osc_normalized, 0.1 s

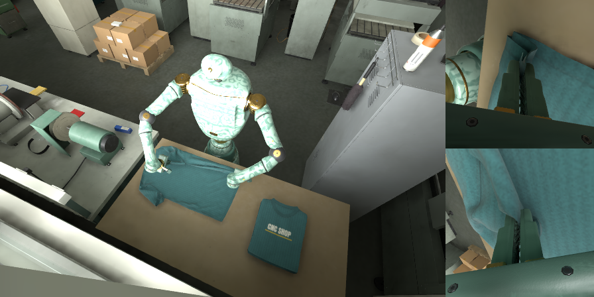R 415 -224 44, -63 1 -78, 78 0 -63, 4. L 318 257 34, -62 -1 -78, 78 1 -62, 4. Base. Camera 992 391 1283, -55 -21 -81, -38 92 2

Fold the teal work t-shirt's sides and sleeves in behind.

[0.011, 0.000, -0.018, 0.004, 0.008, -0.001, 0.95, 0.010, 0.000, -0.008, -0.001, 0.012, 0.001, 0.97, 0.000, 0.000, 0.000]
